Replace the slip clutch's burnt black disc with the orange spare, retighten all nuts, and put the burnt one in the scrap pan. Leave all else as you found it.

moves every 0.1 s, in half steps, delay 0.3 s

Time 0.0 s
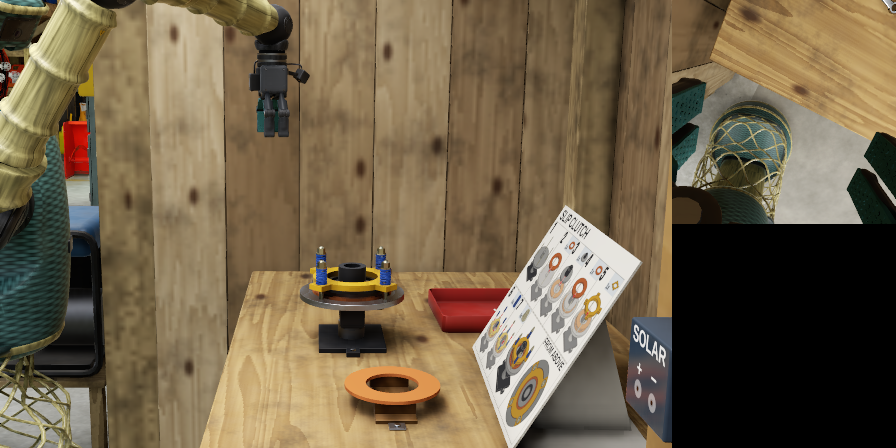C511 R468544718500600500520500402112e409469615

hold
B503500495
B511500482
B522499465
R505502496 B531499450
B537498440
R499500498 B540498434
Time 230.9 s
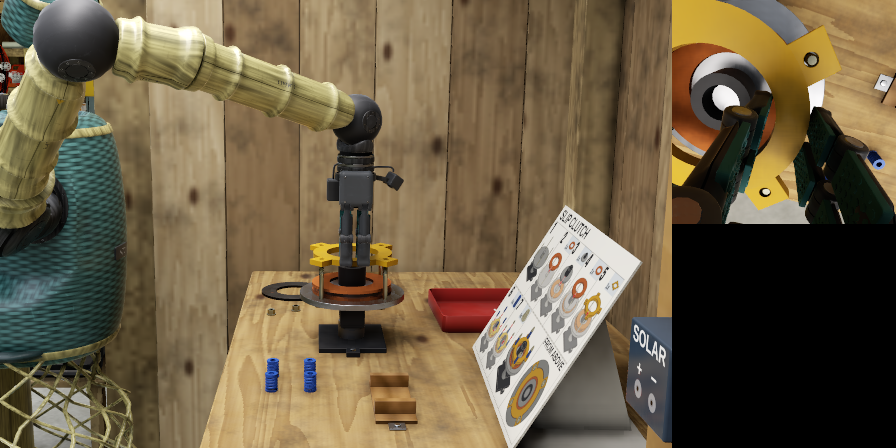C511 R510586617500600500503500400030e411497556

R497522500e508514493
R498518501e508514493
R498506501e505508496
Re500506497
hold
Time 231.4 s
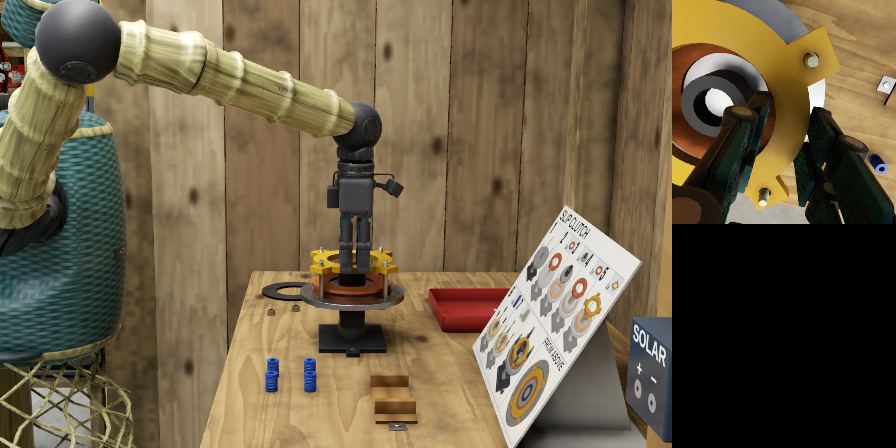C511 R510590617500600500502500400030e412498555

hold
R498506501
R498518501e507512496
R498522501e509516495
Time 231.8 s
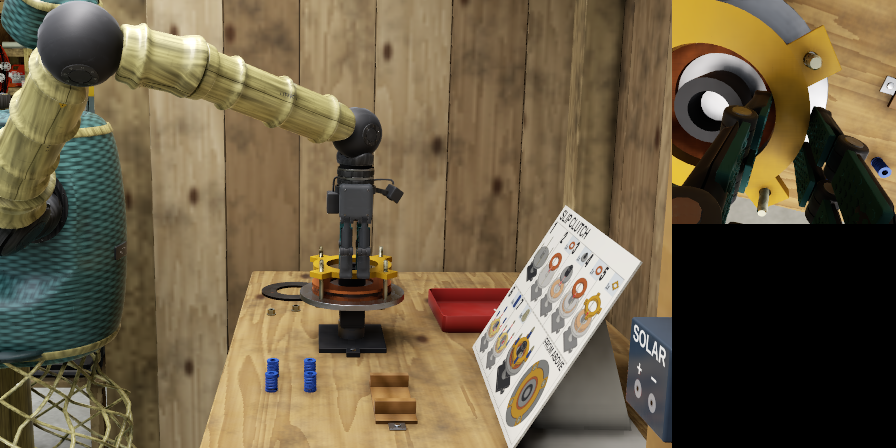C511 R510591617500600500503500400030e413499555

R498516501e507512496
R498506501e505510496
R498500501500500500510e502506496
R498498501500500500506e500504497
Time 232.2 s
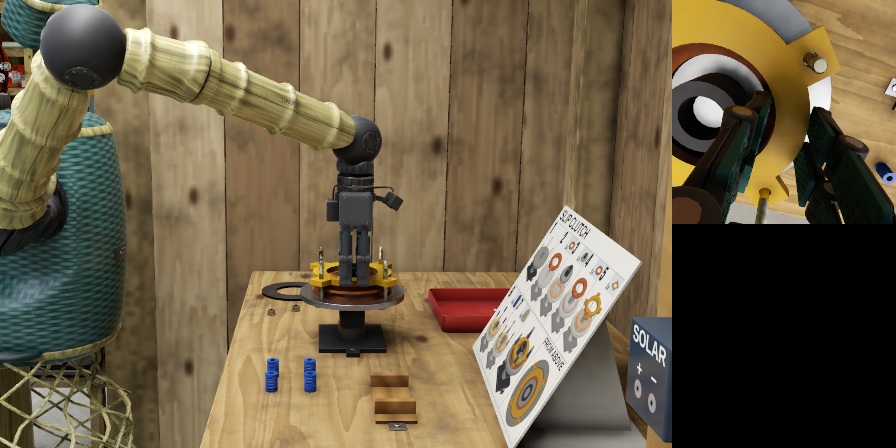C511 R510596617500600500503500400030e414500555

hold
R498502501
hold
hold
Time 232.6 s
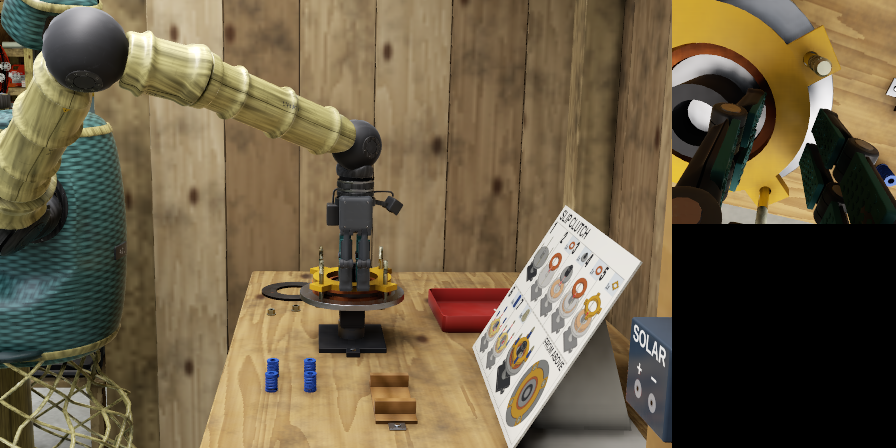C511 R510597617500600500503500400039e414501555

hold
R500474500
R500450500
R500436503
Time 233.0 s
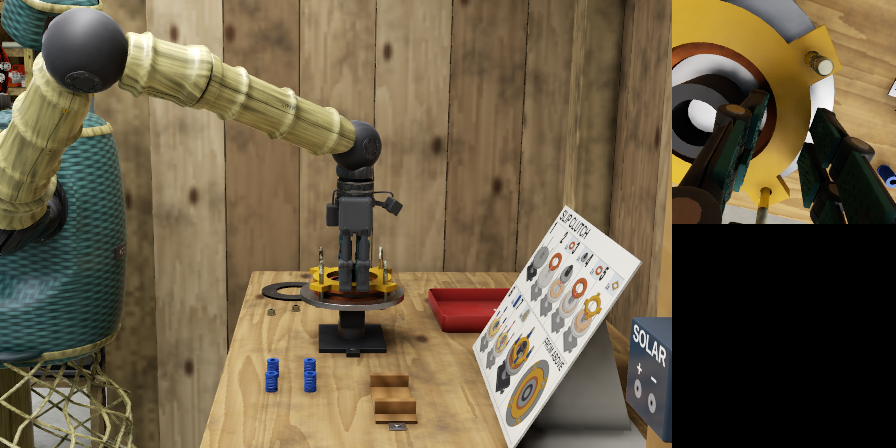C511 R510597617500600500503500400036e414501555

R496438498500498500500e480486499
R481444482500492500500e464496481
R459454459500486500500e446504463
R433478436500478500500e426518440
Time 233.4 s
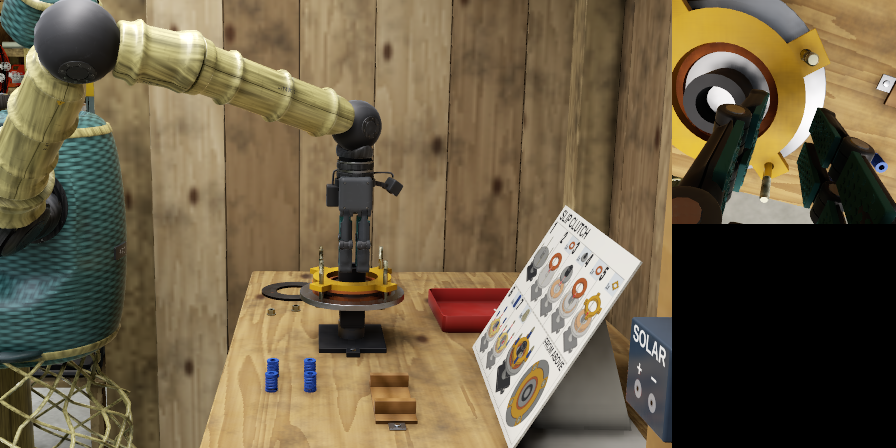C511 R509587617500600500503500400036e412498555

R417502421500474500500e411536424
R414530418498472501500e411552421
R419550420498472501500e415566425
R428572430498474501500e428572433
